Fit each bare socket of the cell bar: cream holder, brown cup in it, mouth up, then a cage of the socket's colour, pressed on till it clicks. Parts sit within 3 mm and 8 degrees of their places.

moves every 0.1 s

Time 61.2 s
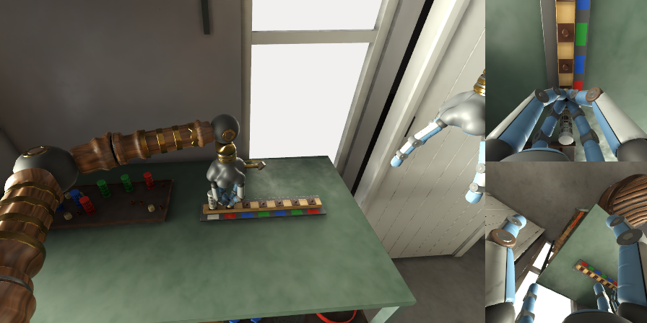C537 R625590363500600500400500510195t500390679i609500679m500609679r391500679e664541268 L489652392500600500576500434007t500513679i513501680m501487678r487500679e395581345

hold
hold
L499499499
hold
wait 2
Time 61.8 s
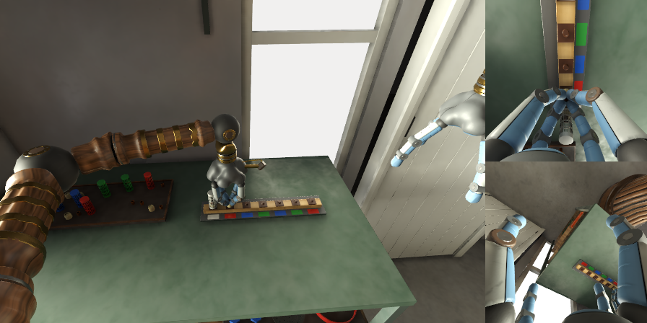C537 R625590363500600500400500510195t500390679i609500679m500609679r391500679e664541268 L489652392500600500576500434007t500513679i513501680m501487678r487500679e395581345

Lt501495497i489500494m500507496r510500495
Lt500498499i497500498m500502499r503500498
Lt500501500i501500500m500499500r499500500
Lt500501500i501500500m500499500r499500500
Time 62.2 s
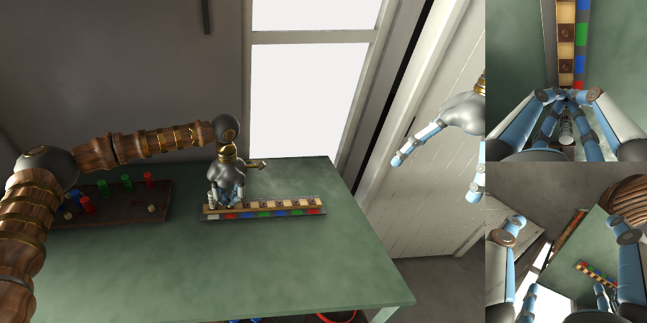C537 R625590363500600500400500510195t500390679i609500679m500609679r391500679e664541268 L489652392500600500576500434009t500515679i514500680m501486679r485500680e396581345

Lt500502500i502500500m500498500r498500500
Lt500502500i502500500m500498500r498500500
Lt500505500i507500499m500495500r494500499
Lt500503500i506500499m500496500r496500499
